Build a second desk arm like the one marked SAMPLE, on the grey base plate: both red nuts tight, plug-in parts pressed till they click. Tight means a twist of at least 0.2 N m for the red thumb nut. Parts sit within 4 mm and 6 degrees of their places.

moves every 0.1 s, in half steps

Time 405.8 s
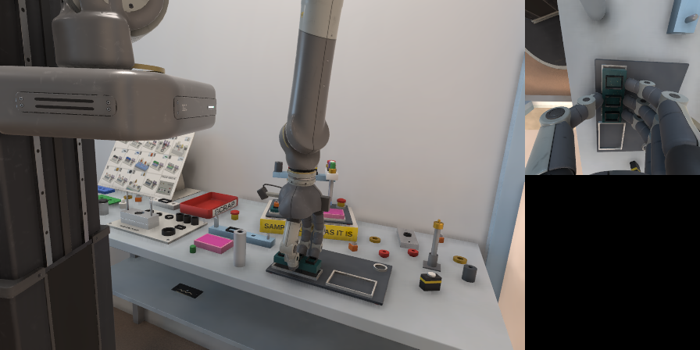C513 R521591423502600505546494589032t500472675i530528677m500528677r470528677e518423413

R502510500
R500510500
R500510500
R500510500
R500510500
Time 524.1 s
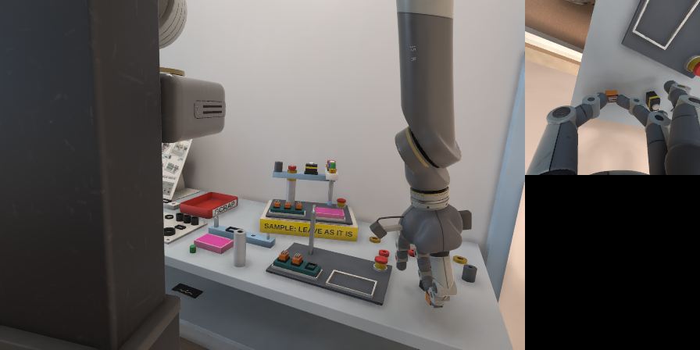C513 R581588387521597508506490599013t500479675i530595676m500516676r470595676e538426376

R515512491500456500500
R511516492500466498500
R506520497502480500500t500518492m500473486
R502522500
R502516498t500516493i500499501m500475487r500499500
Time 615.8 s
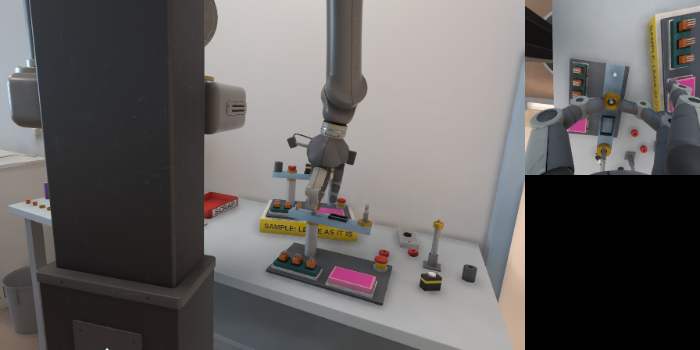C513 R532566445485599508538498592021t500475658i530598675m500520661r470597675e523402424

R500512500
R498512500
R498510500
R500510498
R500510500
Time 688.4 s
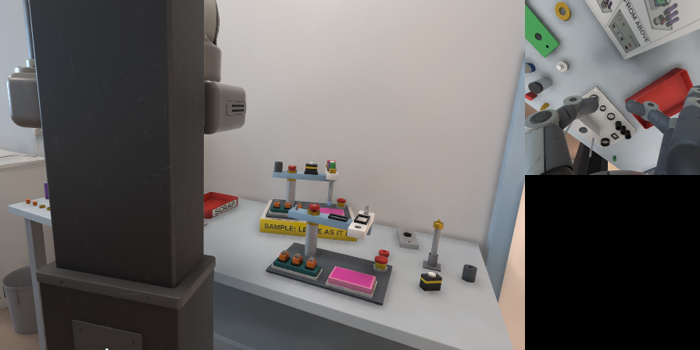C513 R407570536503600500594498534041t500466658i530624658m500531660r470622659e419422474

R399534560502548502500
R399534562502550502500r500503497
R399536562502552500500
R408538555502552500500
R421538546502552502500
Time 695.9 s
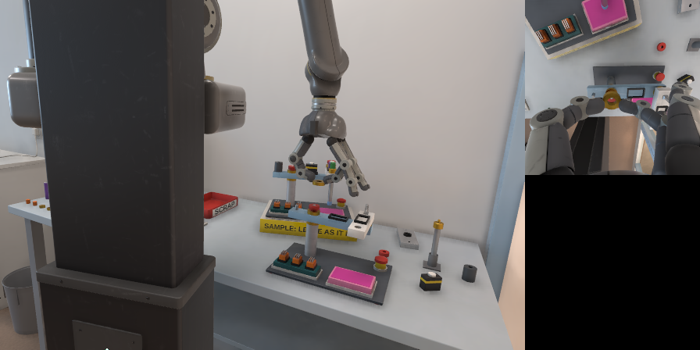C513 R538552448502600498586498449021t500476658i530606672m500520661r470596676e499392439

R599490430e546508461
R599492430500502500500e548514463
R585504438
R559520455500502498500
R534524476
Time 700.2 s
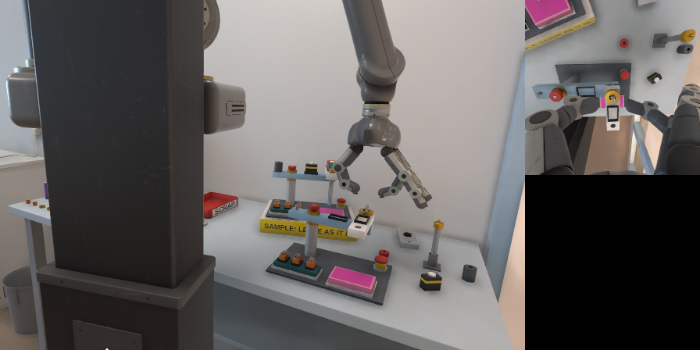C513 R562554435502600498586498449042t500466658i530618663m500531660r470617664e515398431

R520496555500488500500i500505496r500509492
R515508538500490500500i500505496r500506495
R507508517i500503497
hold
Ri500502498
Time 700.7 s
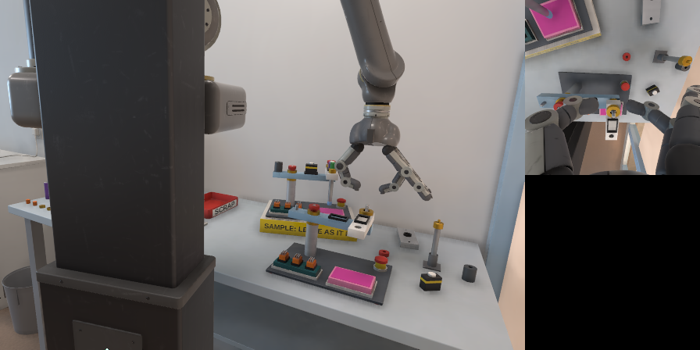C513 R565555442502600498589498454042t500466657i530622660m500532660r470625657e515400435

Ri500504496
B499500500
B492500500
B478500500
B463500500
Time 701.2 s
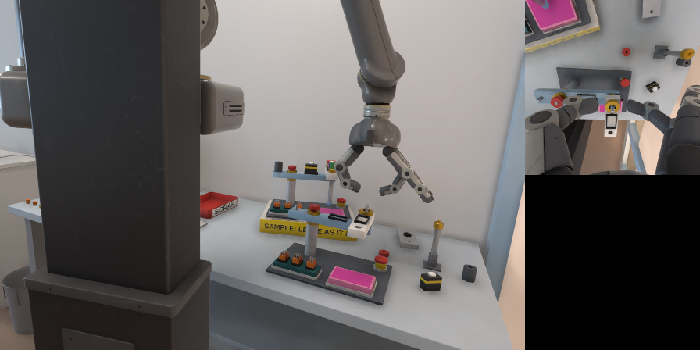C513 R563555436502600498589498454042t500466657i530622660m500532660r470624657e514400431

B452500500
B446500500
B446500500
B451500500
B459500500
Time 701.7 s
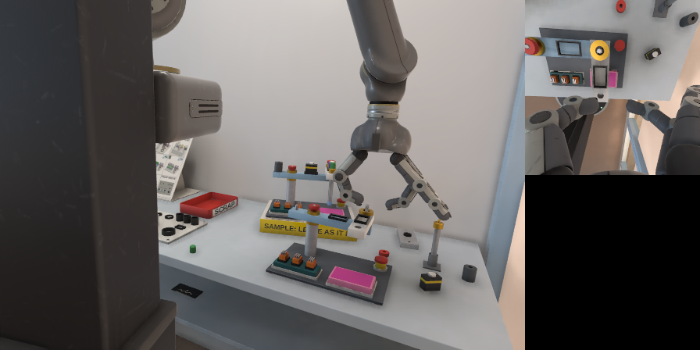C513 R556555408502600498589498454042t500466657i530622660m500532660r470624657e508400404

B471500500
B486500500
hold
hold
hold
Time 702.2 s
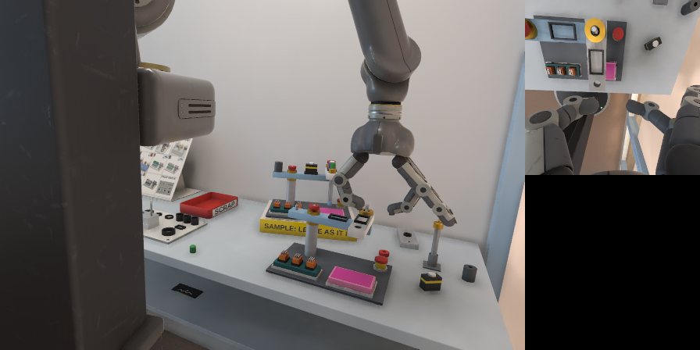C513 R555555403502600498589498454042t500466657i530622660m500532660r470624657e506400396

hold
hold
hold
R500470502500496500500t500502500i500503497m500499500
R503440504500488500500t500503500i500501499m500496499r500498502
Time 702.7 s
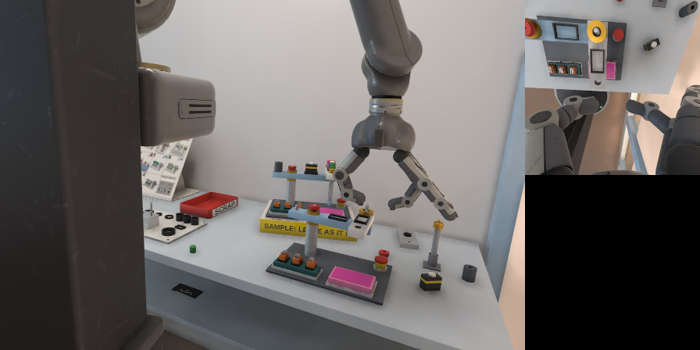C513 R555551403502600498590498457041t500467657i530622660m500532660r470624657e504398395

R506434511500464500500t500502500i500503497m500499500r500500499
R510444521500440500500t500503500i500501499m500496499r500498502
R517466527498432500500t500500501i500505496m500500501r500501499
R520488531498430502500r500504496
R520508535500428502500t500499500r500503497
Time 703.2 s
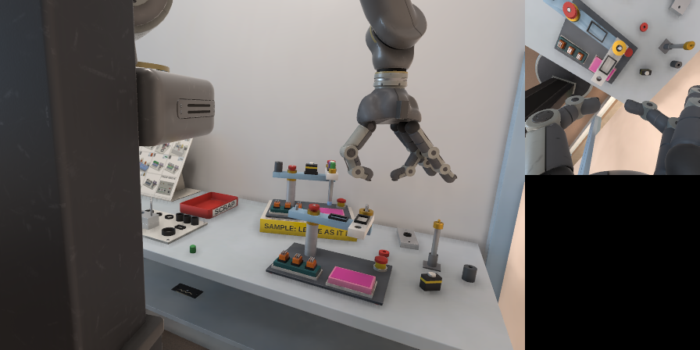C513 R559541410502600499599498515037t500469658i530624658m500529660r470623659e499393390

R521518537500430502500i500501499r500503497
R521526539500430500500
R521532541502430500500r500504496
R524538543502430500500
R526542542500430500500
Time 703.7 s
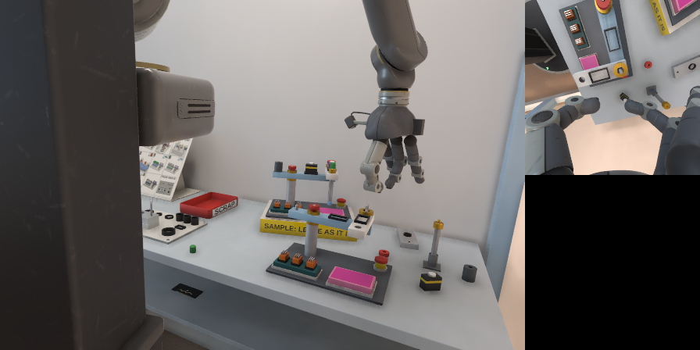C513 R565550422501600501566499575038t500468658i530625657m500530660r470622659e510401390

R524544543500430500500r500504496
R522546545502430500500
R524546543502432500500
R524548543502430500500
R524550543502430500500
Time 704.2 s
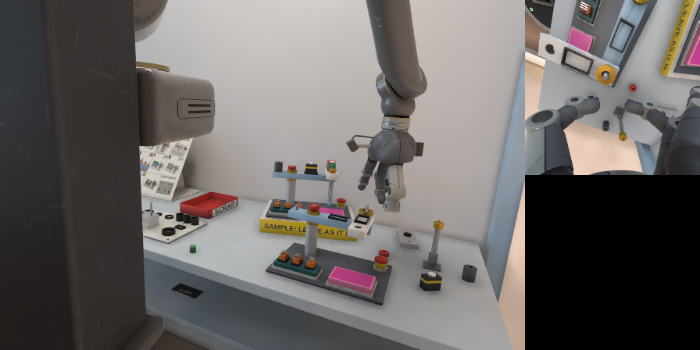C513 R572563434500600501503499600038t500468658i530625657m500530660r470622659e523416392

R523550541502430500500
R521550541502430500500
R523550539502430498500
R521548537502430498500
R518548535502432500500
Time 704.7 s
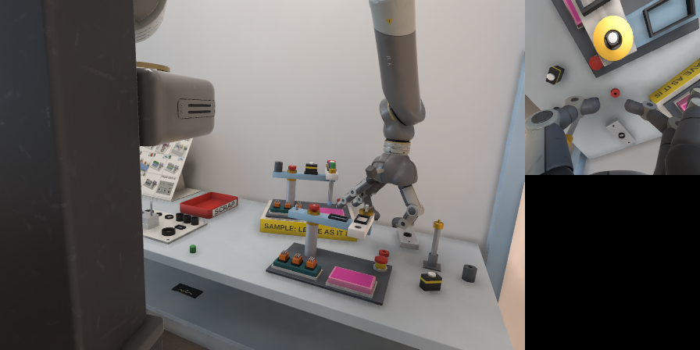C513 R578576444498600501444498583038t500468658i530625657m500530660r470622659e533433394

R518548531502432500500
R515548528502432500500
R512544520502446500500
R506538511500462498500
R503526506500480498500
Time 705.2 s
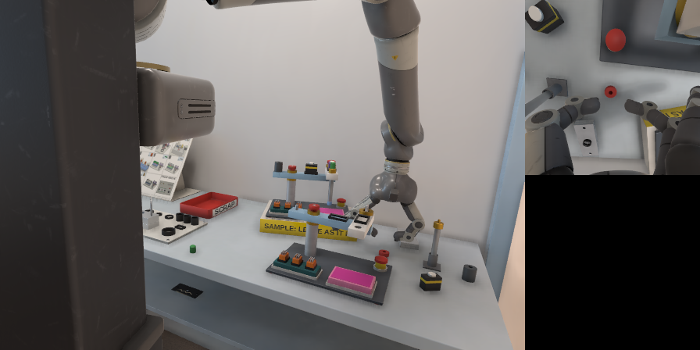C513 R581588450497600500408497540038t500468658i530625657m500530660r470622659e538449396

R500516502
R500508500
R500502500
hold
R500500500
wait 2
R500518500502498500500
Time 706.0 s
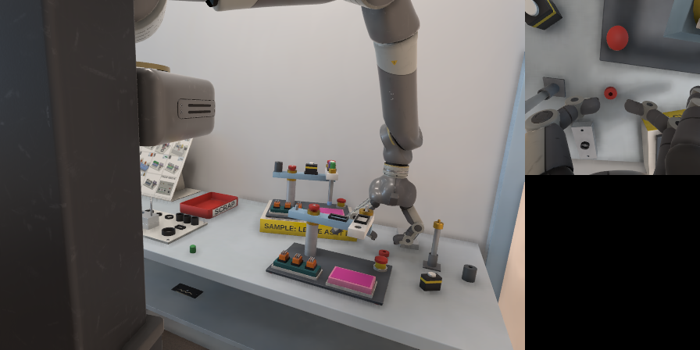C513 R581591451497600501408497538038t500468658i530625657m500530660r470622659e539451397

R500536502
R500540500
R500534500t500503500m500497500r500503497
R500526500t500502500i500499501m500496499r500502498
R500516500t500503500i500500499m500497500r500503497
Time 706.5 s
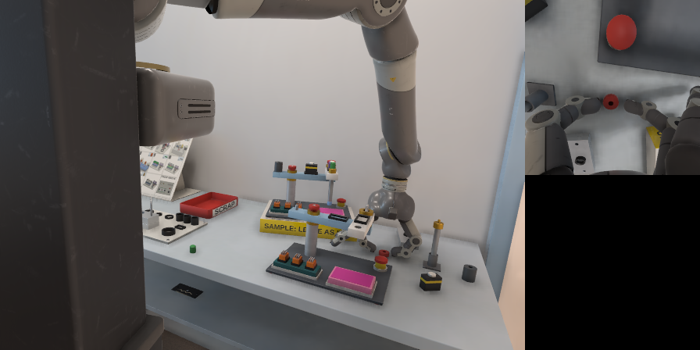C513 R581600451497600501407497537034t500470658i530624657m500528660r470621660e540459398

R500508500t500502499i500499501m500496498r500502498
R500502500t500501500i500501499m500500501r500504497
Rm500501500
Rt500503501m500497501
Rt500504500m500495500
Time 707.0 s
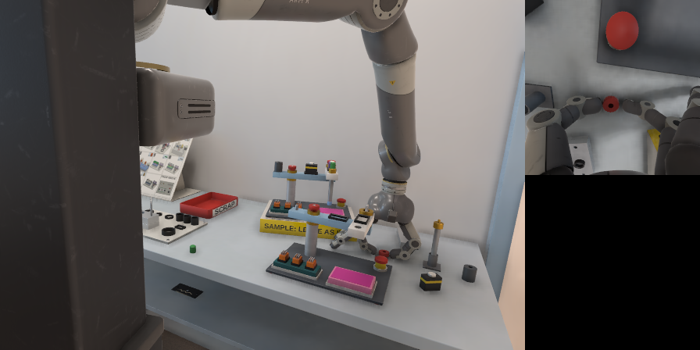C513 R581601451498600501407497537031t500471658i530625657m500526660r470624658e540460398

Rt500505500
Rt500504500m500495500
Rt500503500m500495500
Rt500500499i500499501m500496498r500499501
Rt500505496i500494505m500489494r500495504
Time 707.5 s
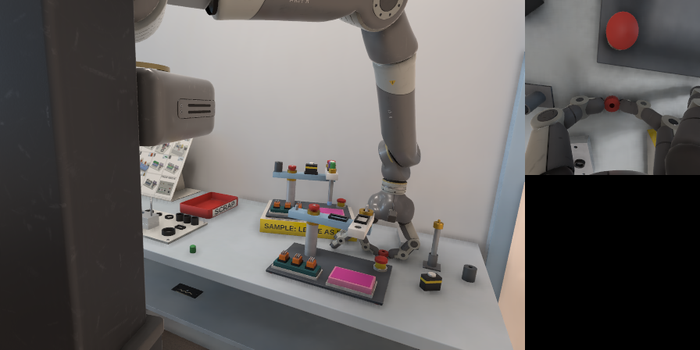C513 R581601451498600501407497537022t500475658i530625657m500520661r470624657e540460398

Rt500510494i500493506m500482490r500493506
R500498500t500512494i500492506m500482490r500493506
R500492500t500513494i500492506m500481490r500492506
R500482500i500492506r500492506
R500458500i500492505r500492506
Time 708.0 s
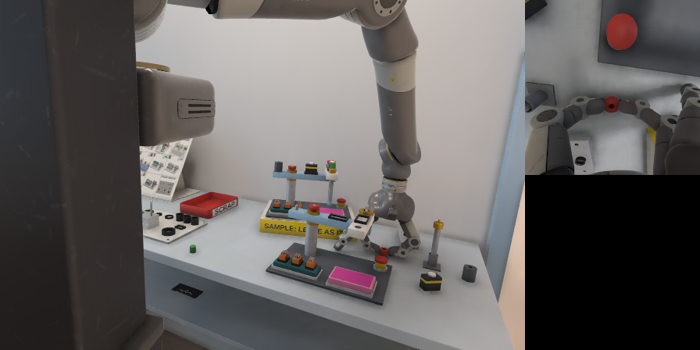C513 R582599451498600501407497537018t500477657i530613666m500519659r470614666e540458398

R498442500i500492505r500492505e497456484
R500458500i500492505r500492505
Ri500492505
Ri500492505r500493504
Ri500493504
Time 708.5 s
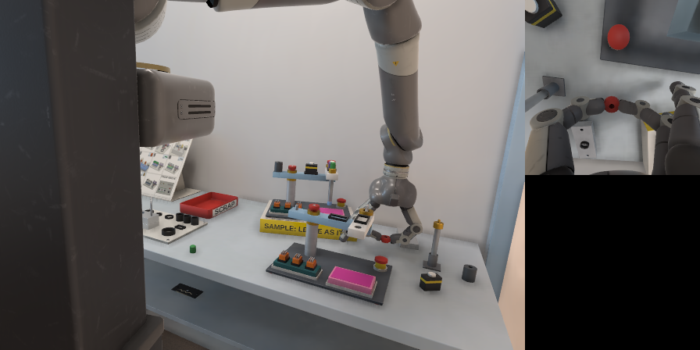C513 R582591451498600501407497537018t500477657i530601673m500519659r470604672e539452396

R498494500
R498470500
R500442500r500498501
R497412496
R495392493500498500500
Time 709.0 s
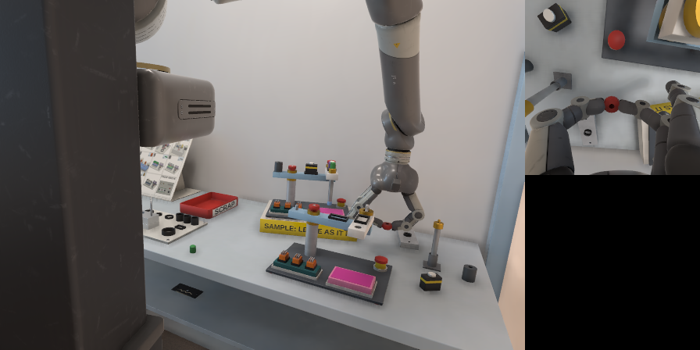C513 R581579451498600502407498537018t500477657i530597676m500519659r470599675e537442393

R488386490500494500500
R478392481498490502500
R461408464498484502500
R442426449498480502500
R427458434498476502500
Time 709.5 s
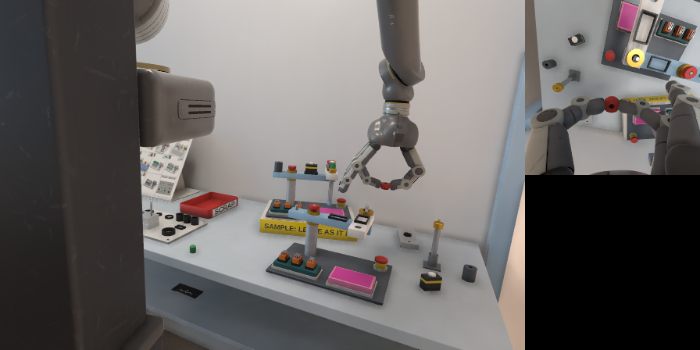C513 R573552443498600501403498526018t500477657i530597676m500519659r470598675e528418383

R423490430498474502500
R444520449500478502500
R471538473500486502500
R488536488498494502500
R496520499
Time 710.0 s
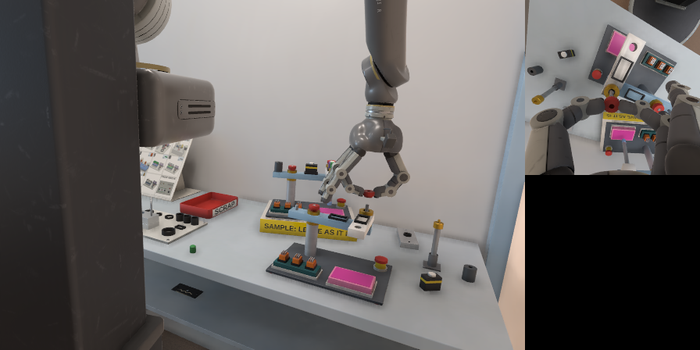C513 R560555431498600501400498509018t500477657i530597676m500519659r470598675e525412377

R500508500
hold
hold
hold
hold
R500502498
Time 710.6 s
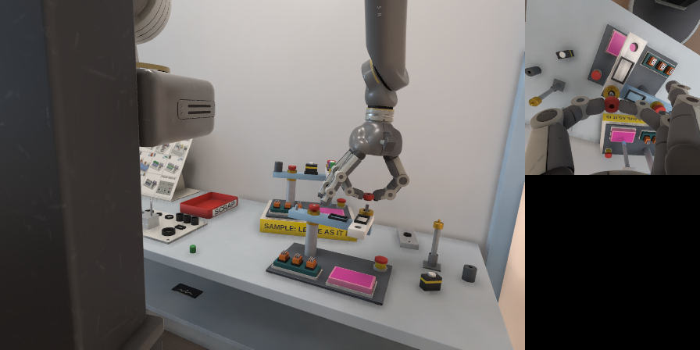C513 R560557431497600501400497509018t500477657i530597676m500519659r470598675e526413377

R500506498
R500510498
R500512500
R500510500
R500510500
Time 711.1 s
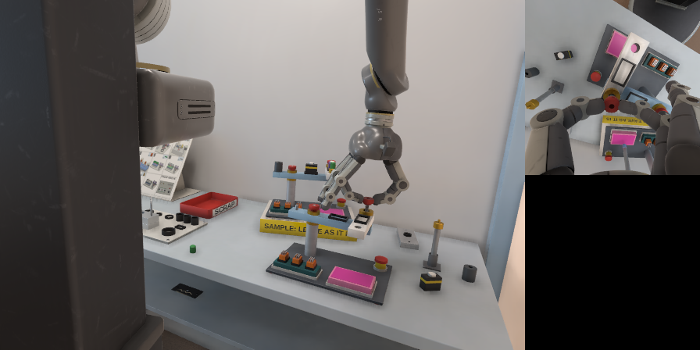C513 R560560430497600500400497509018t500477657i530597676m500519659r470598675e527415378

R500510500
R500510500
R498510500
hold
hold
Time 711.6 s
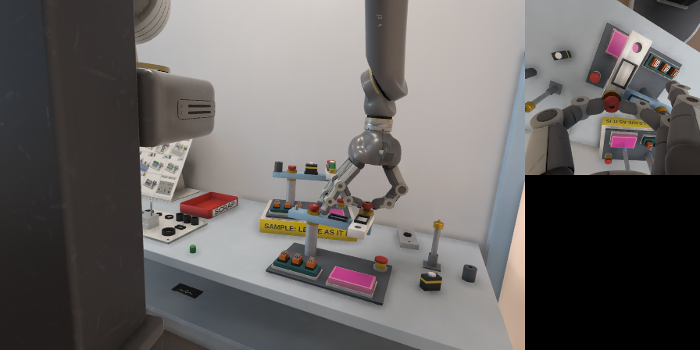C513 R560562431497600500400497509018t500477657i530597676m500519659r470598675e528416379

R500500500500504500500
R500500500500530500500t500510495i500499500m500483492r500499500e500498500
R500498500500562500500t500509496m500485493
R500498500500586500500t500508497i500499500m500487495r500498500
R500498500500600498500i500498500m500488495r500497501
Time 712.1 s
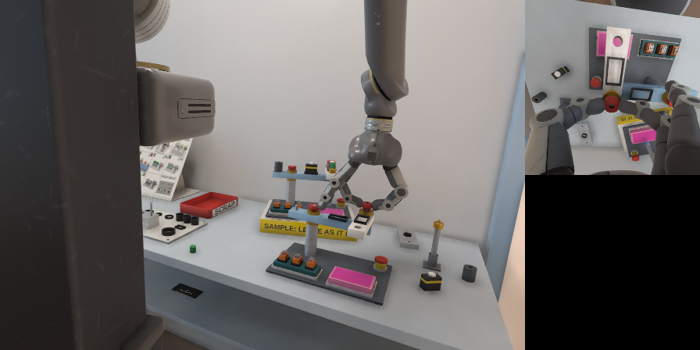C513 R560562431497600502414497550019t500476657i530596676m500519659r470597675e526415381

R500498500500606498500t500507497
R500500500500608500500m500489495
R500500500500608500500t500507497
R500500500500606500500
R500500500500606500500
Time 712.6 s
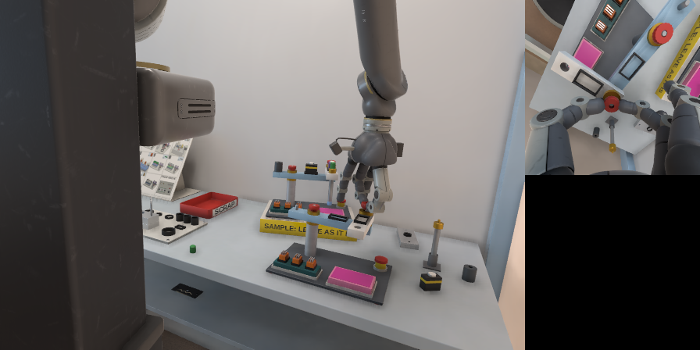C513 R560562431500600503500497600019t500476658i530594676m500519659r470595676e520411391

R500500500500606500500t500506497m500490496
R500500500500606500500
R498500500500606500500
R498500500500606500500
R498500500500606500500
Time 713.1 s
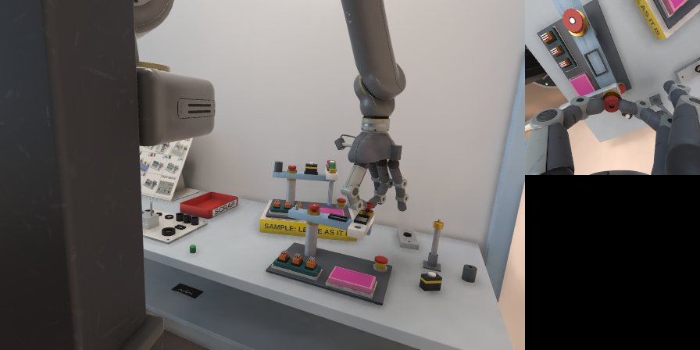C513 R561562430503600502587497550019t500476657i530594676m500519660r470595676e512410403

R498500500498606500500
R498500500498606500500
R498500502500606500500
R498500500500606498500
R498500500500606500500
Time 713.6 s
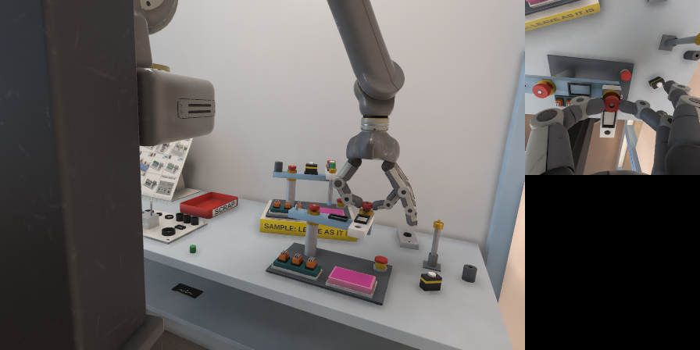C513 R560562430503600499586497449019t500476657i530594676m500519660r470595676e504412416

R498500500500606500500
R498500500500606500500
R498500500500604500500
R498500500500606500500e476524539
R500500500498606500500
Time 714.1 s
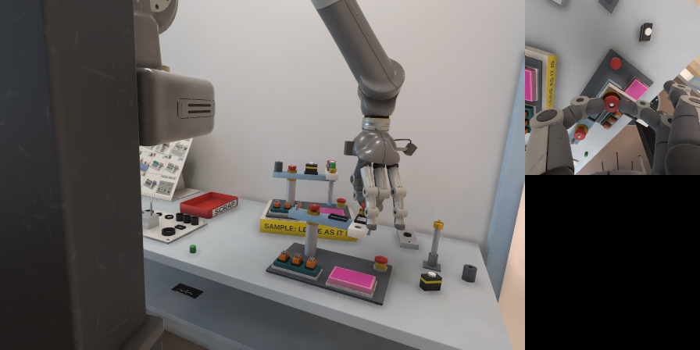C513 R560562430500600498499498400019t500476657i530594676m500519660r470595676e497418428

R500500502498606500500
R500500502500602498500
R500500500500590498500
R500500498500574500500t500505498m500492496
R500500500500540500500t500502499m500497499
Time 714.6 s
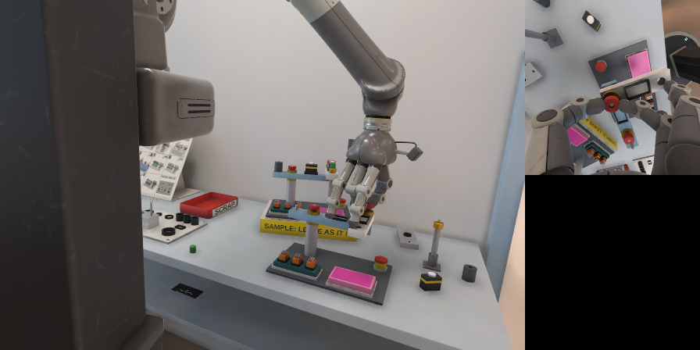C513 R560562430498600498420497440020t500476657i530594676m500519660r470595676e490426438

R500500500500504500500t500499500m500501500
R500496498500466500500t500498500m500502500e511482482
R500494498500434500500t500496500m500503500
R500496498500412500500m500503500
R500498500500398500500t500497500i500502499m500503500r500502499
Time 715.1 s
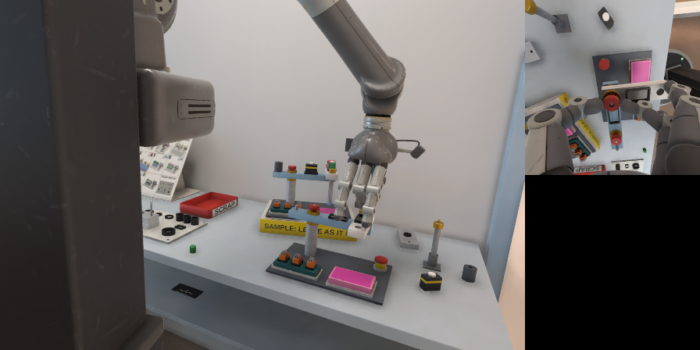C513 R560562430499600498451497413027t500473658i530594676m500523660r470595676e493421433

R502500500500392500500i500504498r500504498
R502500500500392500500t500501500i500514493r500515492
R502498500500392500500t500501500i500522488r500517491
R502498502500394500500i500520488r500516490
R502500502500394500500i500514490r500515489
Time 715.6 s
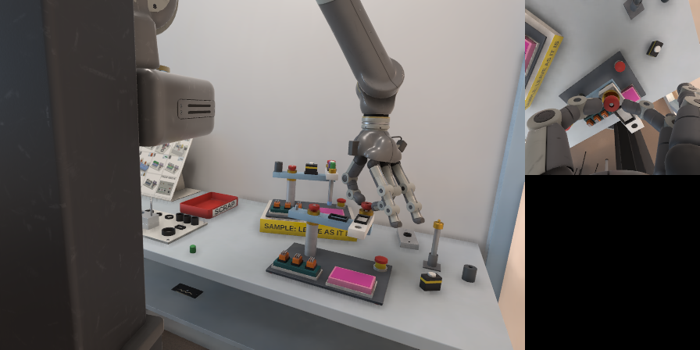C513 R561562430501600497542497410029t500472657i530612667m500525661r470610669e500414422

R500500502500394502500i500509493r500512490
R500500500500394502500i500506495r500509493
R500498500502394500500i500504497r500505496
R500500502500394500500
R500500502500394500500i500501499
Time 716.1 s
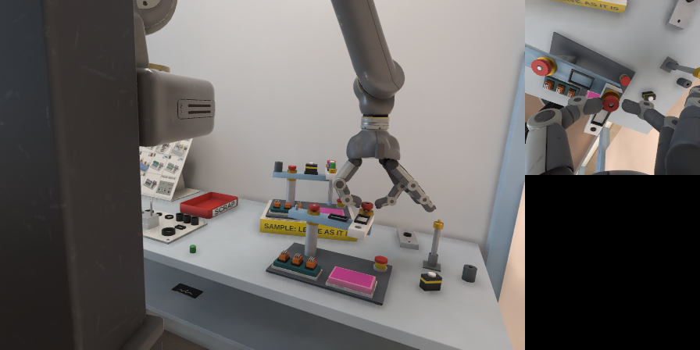C513 R561562431503600500600497503029t500472657i530624657m500525661r470624657e508410410

R498500502500394502500
R498500500500394502500
R500500500500394500500i500502498
R500500500500394500500
R498500500500394500500i500503497
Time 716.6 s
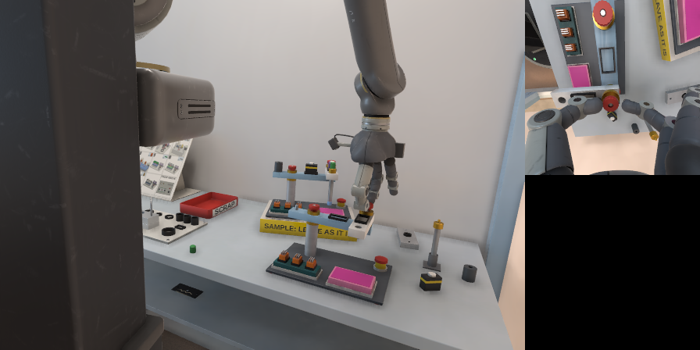C513 R561562431502600502547497588029t500472658i530622659m500525661r470624657e515410398

R498500500500394500500
R498500500500392502500
R498500500500394502500t500504500i500502498m500495499
R498500498500394500500t500500501m500494499
R498500498500396500500
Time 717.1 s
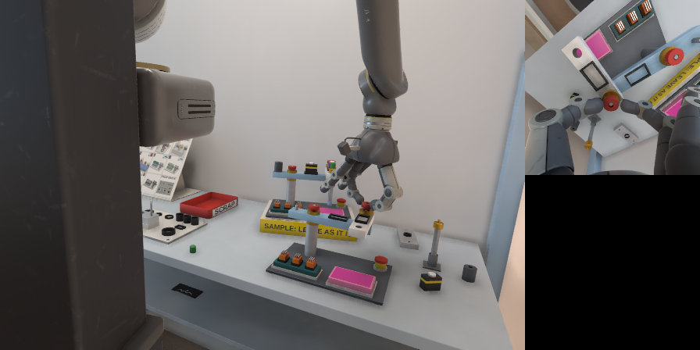C513 R560561431499600502446497584024t500474658i530622660m500522660r470624657e522412387

R498500500500408500500t500499500m500495500
R500500500500428500500m500500501
R500500500500462500500t500503498i500502498m500497498r500498501
Rt500506497i500498501m500493496r500493506
Ri500494504m500491495r500493506
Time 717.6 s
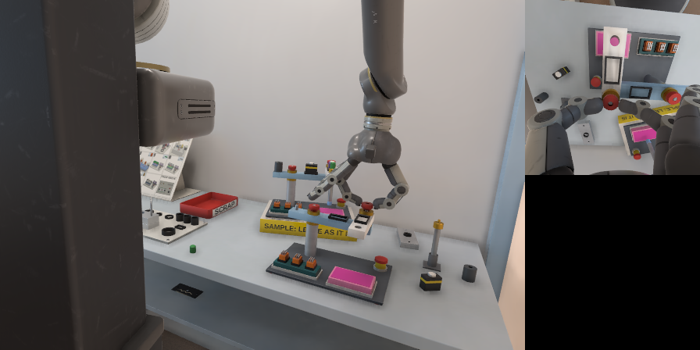C513 R560561431498600501410497544022t500474657i530620661m500519660r470622659e525414382

Rt500503499i500493506m500495498r500492506
R500500500i500496503m500496499r500492506
Rr500492506
R500500500500506500500t500503499r500492505
R500500500500532500500i500498501r500492505
